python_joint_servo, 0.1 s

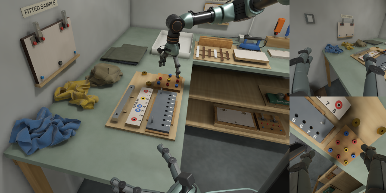R joints -11 62 95 61 -81 70, 383 -523 134, 0 0 -100, 42 -91 0, 118, tips 0 -68 146, 12 67 147, -12 67 147. L joints 5 7 86 91 -51 2, 593 102 229, 63 -77 -7, -77 -63 -5, 126, tips 0 75 145, 12 -74 147, -12 -74 147. Torso joints 855. Base. Camera 627 369 635, -10 -79 -60, -99 11 3
right.servo_j([-0.196, 1.086, 1.661, 1.072, -1.417, 1.219])
right.gripper.move(0.118)
right.move_thumb(0.000, -0.068, 0.146)
right.move_index(0.012, 0.067, 0.147)
right.move_middle(-0.012, 0.067, 0.147)
left.servo_j([0.085, 0.124, 1.506, 1.587, -0.894, 0.029])
left.gripper.move(0.126)
left.move_thumb(0.000, 0.075, 0.145)
left.move_index(0.012, -0.074, 0.147)
left.move_middle(-0.012, -0.074, 0.147)
torso.move(0.855)
base.move(0.000, 0.000, 0.000)

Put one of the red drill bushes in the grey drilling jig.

right.servo_j([-0.180, 1.040, 1.638, 1.030, -1.424, 1.198])
right.gripper.move(0.102)
right.move_thumb(0.000, -0.059, 0.145)
right.move_index(0.012, 0.057, 0.146)
right.move_middle(-0.012, 0.057, 0.146)
